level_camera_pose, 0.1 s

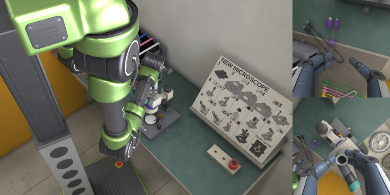R 25 997 859, 2 100 0, 3 0 -100, 21, tips 0 -20 144, 12 17 146, -12 19 146. L -99 1165 1078, 12 98 14, -65 18 -74, 38, tips 0 28 146, 12 -27 146, -12 -27 147. Base. Camera 1991, 0 78 63, 100 0 0
R506749465502600500503500400021t500500500i500500500m500500500 L475791519512598514435518426038t500500500i500500500m500500500 B500500500

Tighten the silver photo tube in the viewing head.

R506749465502600500490501400006t500510497i500492498m500491497 L475791520512598514435518426038
